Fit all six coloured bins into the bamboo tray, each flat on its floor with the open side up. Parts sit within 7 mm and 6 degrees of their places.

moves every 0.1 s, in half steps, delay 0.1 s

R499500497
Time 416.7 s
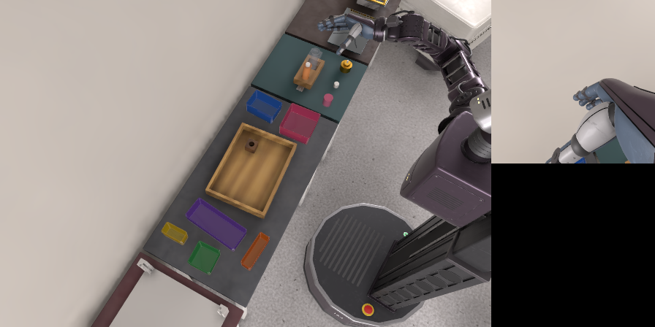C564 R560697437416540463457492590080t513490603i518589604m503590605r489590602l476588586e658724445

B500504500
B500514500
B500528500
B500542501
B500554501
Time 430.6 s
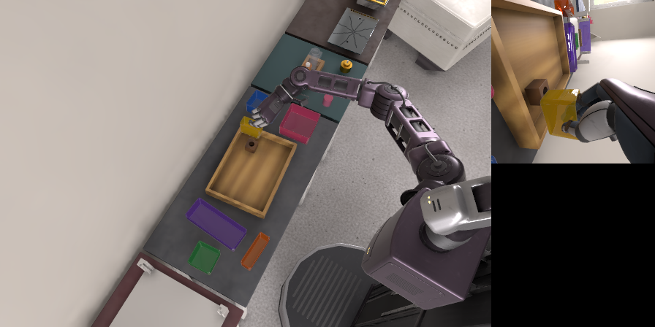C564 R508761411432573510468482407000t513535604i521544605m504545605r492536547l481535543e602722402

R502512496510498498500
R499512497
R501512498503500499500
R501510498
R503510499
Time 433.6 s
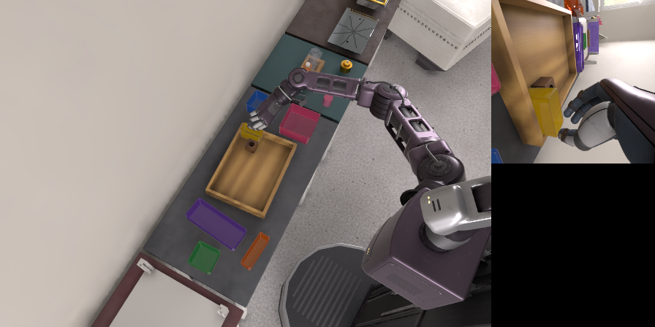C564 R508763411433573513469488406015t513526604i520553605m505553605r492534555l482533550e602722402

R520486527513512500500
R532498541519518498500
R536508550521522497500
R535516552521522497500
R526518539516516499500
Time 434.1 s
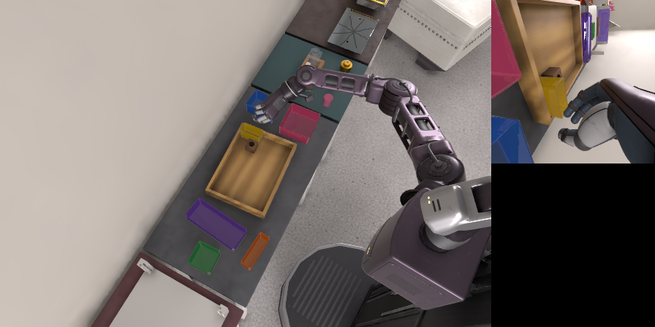C564 R514762421437571531457500410015t513526604i520553605m505553605r492534555l482533550e610719403

R516518523512510499500
R507514510
R504506502503502499500
hold
hold
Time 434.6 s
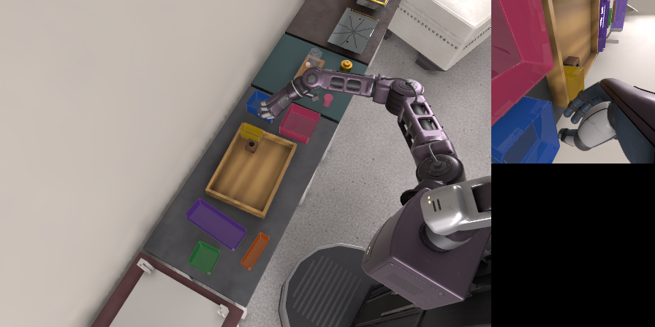C564 R517765426440569539451507413015t513526604i520553605m505553605r492534555l482533550e612719403

R499498497
R499504497
R499516497500502500500
R499530497e495508497
R499538497
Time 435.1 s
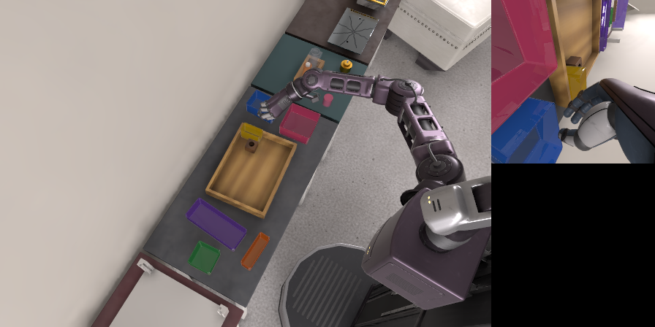C564 R517768426440569540451507413015t513526604i520553605m505553605r492534555l482533550e612720403

R499536497t500505500i500496500m501495500
R499528497
R499516497i500496500m500495500
Rt500504500i500496500m500494500
Rt500504500i500496500m500494500
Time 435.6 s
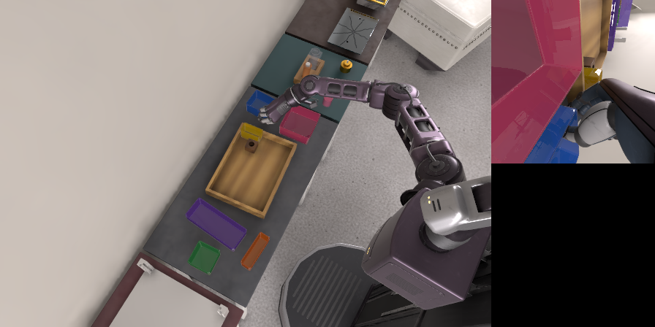C564 R517774426440569540451507413005t513530604i520548605m505547606r492534555l482533550e610723402

R501500498t500504500i500495500m500495500
Rt500502500i500495500m500499499
R501496498t500507498i499497499m499495498
R501480498t502520491i498492496m499489494r500500498l500500498
R502460496t504532482i496487492m498484490
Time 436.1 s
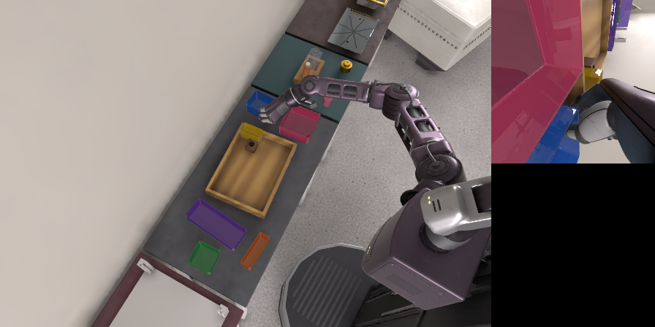C564 R517773426440569540451507413000t513533605i520545605m506543606r492534555l482533550e610722402

R503426484502498501500t505533480i496485492m498484489r500500497l501500498
R507404466502496501500i498483492m496483490l501501498
R512408435502492501500t503531482i499481491m498485491r500500498
R520430405500488500500i496482491r500500498l500500498
R524460386500486500500t502531482r500500498l500500498e540468503
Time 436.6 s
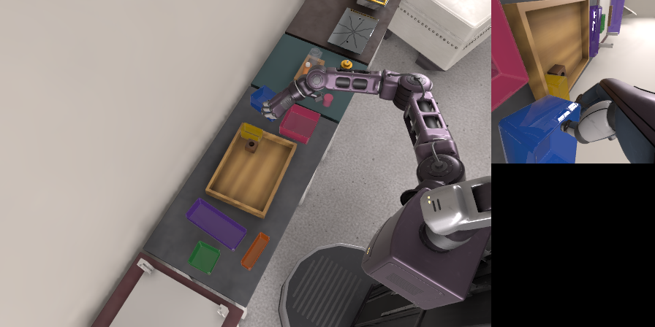C564 R519755415438569538454508411000t515535604i520546605m505542605r492534552l483534546e618713405

R526482378502484501500e538478500
R525498375502484501500r499500498l500500498e527486499
R523504383500484500500
R518510409499488502500
R513514438499490502500t501531482r500501498l500501499
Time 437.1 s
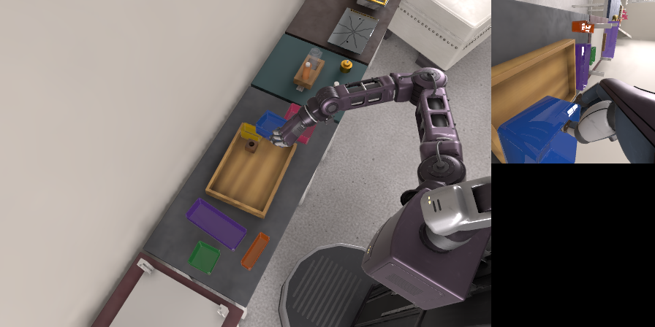C564 R524754388434568531465508407000t515534604i520545605m505542605r491534549l482534544e624710404

R506512468
hold
hold
hold
hold
hold
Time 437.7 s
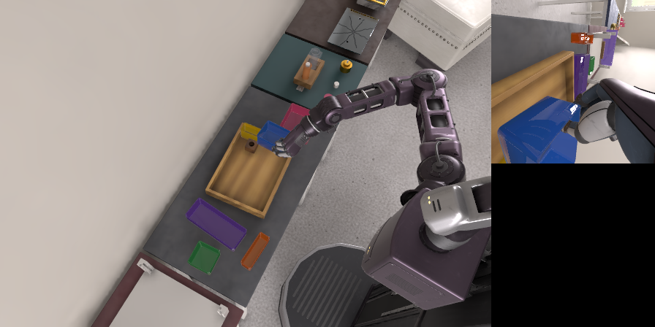C564 R525755384432568529467508406000t514534604i520545605m505542605r492535548l482535543e624711404

R501504498505492498500
R502510496510486498500
R502512496510484498500
R502512496508486497500t500531482r500501499
R502510496505490498500
R502510496505494498500
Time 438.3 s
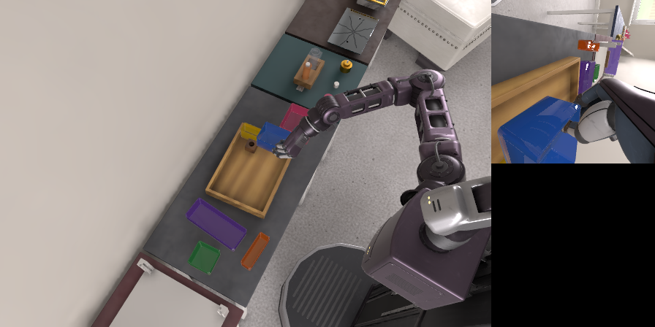C564 R525758384431567526477514404000t514534604i520545605m505542605r492535547l482535543e623712404

R501516498
R499524497
R496528498
R494528499
R495520502
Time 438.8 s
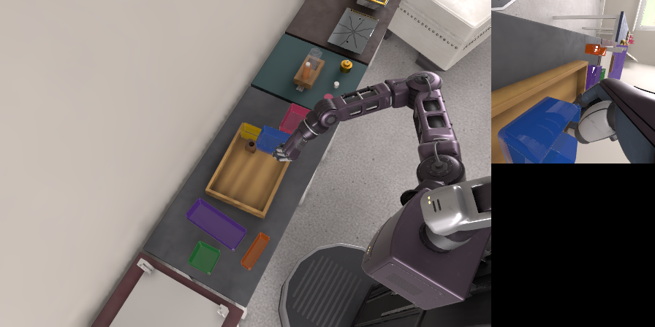C564 R525763384431567526479516403000t514534604i520545605m505542605r492535547l482535543e622714404

R498514499
R501508498
R503510497
R504522500
R504536502t499524488i497487494m499488493r500501500
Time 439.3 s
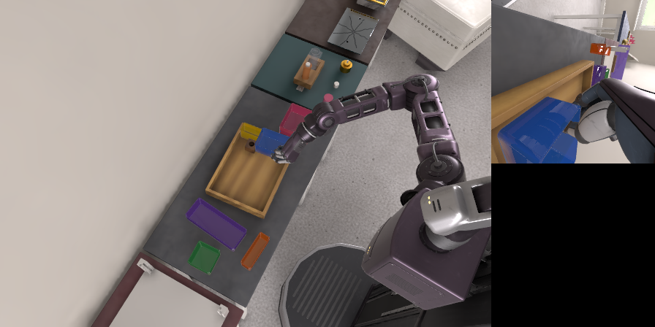C564 R525767384431567526479516403000t514534604i520545605m505542605r492535547l482535543e622716404

R501532503t499509497i499495498m500496498r500501500
R500518500t500499500i500501500m500501500r500499500
Rt500497500i500503500m500503500r500499500
R499496497t500496500i500505500m500505500
R499480497t499493500i500508500m500510500r500499503l500500501
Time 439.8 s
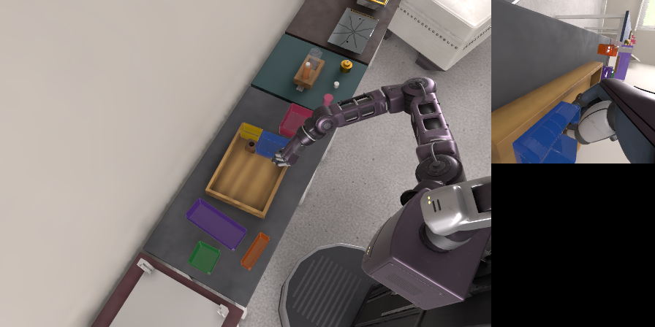C564 R525772385431567526479516404002t514531604i520547605m505544606r492535547l482535543e621717403

R499464497i500506500m500508500l500499504
R501452498t499497500i500502500r500499506
R501450498l500499502
R499464497l501499503
R499484497r500500503l501499503
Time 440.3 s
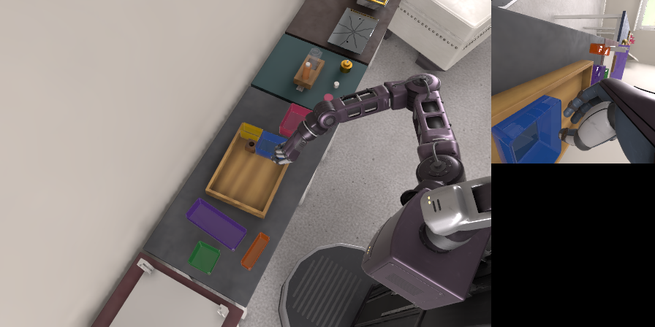C564 R526763385431567526479516404014t512526604i520553605m505553606r492534553l482533547e623714404

Rr500500502
hold
hold
R496490485500502500500
R491484467498504499500e488492503
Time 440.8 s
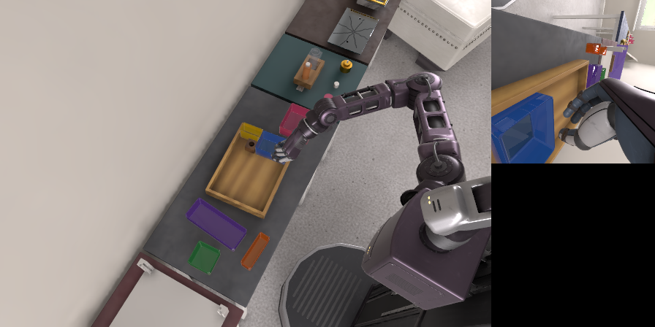C564 R525762384431567526479516404014t512526604i520552605m505553606r492534555l482532550e622714404

R480484433497506497500
R473492406495510496500
R467498386496512494500
R465500380495514496500
R464502378494514495500
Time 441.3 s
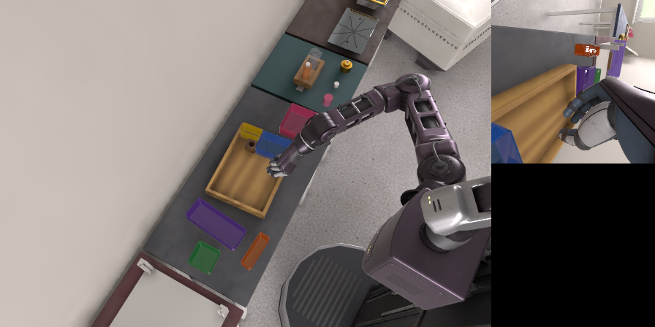C564 R520760366435570529473514405014t512526604i520552605m505553606r492534555l482532550e610719403

R463502379494514495500
R465502380494514495500
R465504380494514495500
R465504380494514495500
R466506378495514496500
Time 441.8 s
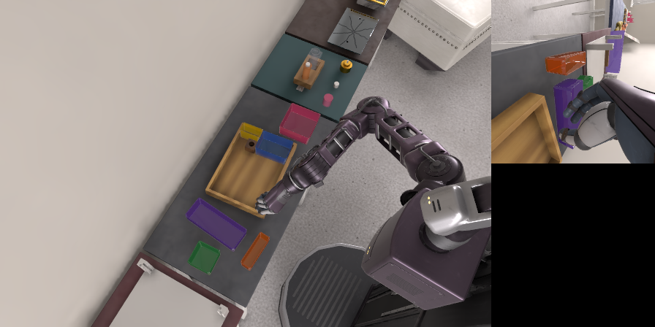C564 R511761337442575532462511408014t512526604i520552605m505553606r492534555l482532550e585735391

R464506378495512496500
R465508380494512495500e408530409
R466508383493512497500e405500419
R470510389495512497500e406476428
R477514412496510498500e427472444
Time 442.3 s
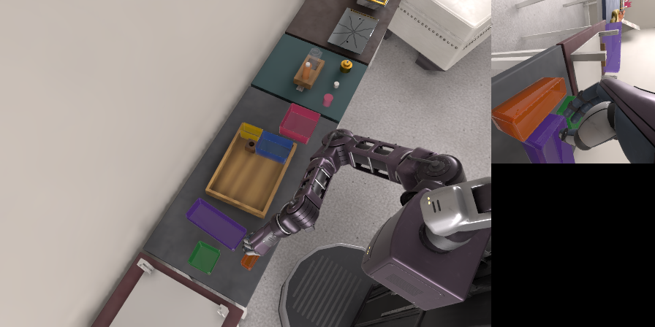C564 R503763309448578535453508412014t512526604i520552605m505553606r492534555l482532550e562739371

R485514442496506498500e458486458
R493510472
hold
R501500498
hold
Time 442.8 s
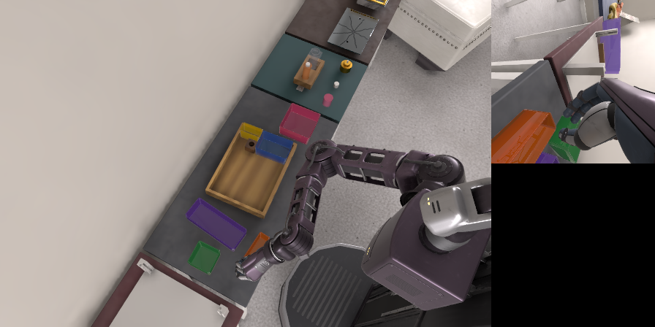C564 R500765299450579535449507414014t512526604i520552605m505553606r492534555l482532550e556738365

hold
hold
R500500500
hold
R499500502
hold
R500500500
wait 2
R502512496501500498500
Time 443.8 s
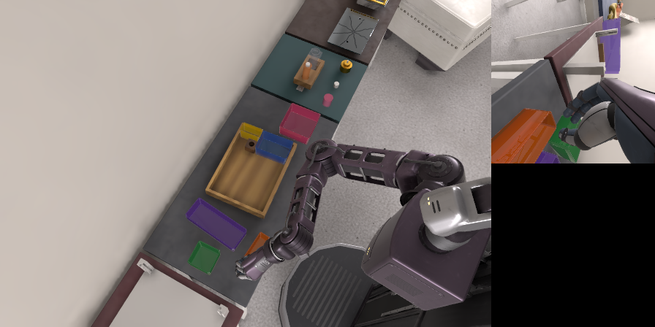C564 R500765299450579535450506414014t512526604i520552605m505553606r492534555l482532550e556738366

R502524496
R502536496
R503538499t500505500i500495500m500494500
R503532499
R501522498t500505500i500495500m500494499
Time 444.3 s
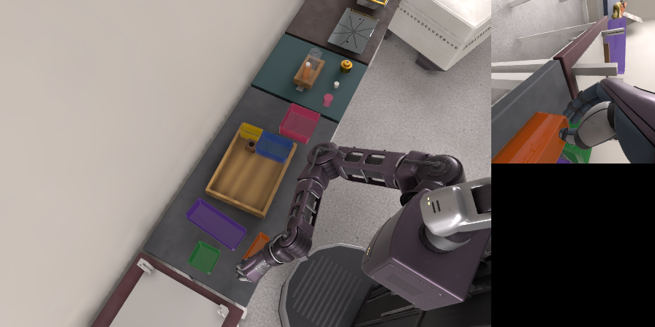C564 R500772299451580535450507414007t512529605i520549605m505549606r492534555l482532550e559741365

R501512498t500505500i500495500m500494499
Rt500505500i500495500m500494500
Rt501500500i500495500
Rt502510496i499496498m500497498r500500499
Rt503520491i497492496m499494495r500500498l500500498
